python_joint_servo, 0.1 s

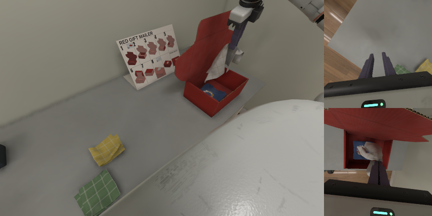R joints 122 82 -104 84 75 -102 -8, 415 -637 319, 11 -29 -95, 6 -95 30, 2. L joints 86 83 -94 130 80 -81 -79, 348 341 143, 9 0 -100, 80 -60 7, 28. Torso joints 396. Base. Head -36 50. Camera 132 -45 580, 52 -38 -77, -59 -81 0
right.servo_j([2.133, 1.440, -1.807, 1.458, 1.301, -1.780, -0.142])
right.gripper.move(0.002)
left.servo_j([1.492, 1.445, -1.638, 2.269, 1.400, -1.410, -1.379])
left.gripper.move(0.028)
torso.move(0.396)
base.move(0.000, 0.000, 0.000)
head.move(-0.628, 0.874)

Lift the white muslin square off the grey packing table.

right.servo_j([2.179, 1.457, -1.748, 1.516, 1.326, -1.852, -0.116])
right.gripper.move(0.000)
